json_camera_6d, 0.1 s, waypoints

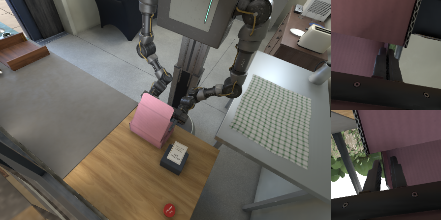R -146 -2 970, -52 73 -44, 85 48 -22, 18. L 23 103 915, -56 71 -42, 83 49 -28, 2. Base. Camera 895, 11 -61 -79
{"right": {"position": [-0.146, -0.002, 0.970], "rotation": [-0.050, 0.488, 0.871, 0.852, 0.476, -0.217], "gripper": 0.018}, "left": {"position": [0.023, 0.103, 0.915], "rotation": [-0.005, 0.505, 0.863, 0.827, 0.488, -0.281], "gripper": 0.002}, "base": [0.000, 0.000, 0.000]}

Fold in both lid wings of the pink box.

{"right": {"position": [-0.141, -0.041, 0.994], "rotation": [-0.036, 0.487, 0.872, 0.848, 0.477, -0.231], "gripper": 0.046}, "left": {"position": [0.023, 0.102, 0.914], "rotation": [-0.009, 0.499, 0.867, 0.833, 0.484, -0.270], "gripper": 0.000}, "base": [0.000, 0.000, 0.000]}
